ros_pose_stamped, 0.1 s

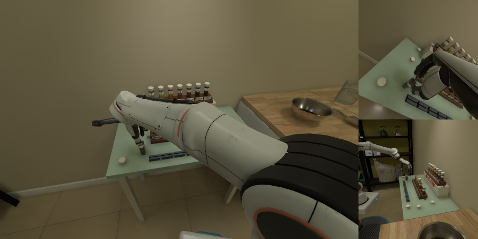R 473 422 124, 0 -2 -100, 95 31 0, 40, tips 21 36 176, 34 97 178, 9 97 178, -14 57 94, -31 56 85. Base. Head 7 38. Camera 26 169 614, 78 10 -62, 13 -99 0
pose: {position: {x: 0.4726, y: 0.4224, z: 0.1242}, orientation: {x: 0.587, y: 0.810, z: -0.007, w: 0.005}}
gripper: {position: 0.0395}
thumb: {thumb_x: 0.0213, thumb_y: 0.0362, thumb_z: 0.1763}
index: {index_x: 0.0338, index_y: 0.0970, index_z: 0.1781}
middle: {middle_x: 0.0091, middle_y: 0.0969, middle_z: 0.1777}
ring: {ring_x: -0.0142, ring_y: 0.0571, ring_z: 0.0935}
little: {little_x: -0.0306, little_y: 0.0558, little_z: 0.0846}
base: {forward: 0.0000, left: 0.0000, turn_left: 0.000}
head: {pan: 0.131, tilt: 0.669}

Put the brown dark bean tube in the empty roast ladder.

pose: {position: {x: 0.4732, y: 0.4219, z: 0.1243}, orientation: {x: 0.587, y: 0.810, z: -0.004, w: 0.003}}
gripper: {position: 0.0398}
thumb: {thumb_x: 0.0214, thumb_y: 0.0364, thumb_z: 0.1763}
index: {index_x: 0.0338, index_y: 0.0969, index_z: 0.1781}
middle: {middle_x: 0.0091, middle_y: 0.0966, middle_z: 0.1776}
ring: {ring_x: -0.0143, ring_y: 0.0571, ring_z: 0.0934}
little: {little_x: -0.0302, little_y: 0.0559, little_z: 0.0847}
base: {forward: 0.0000, left: -0.0001, turn_left: 0.000}
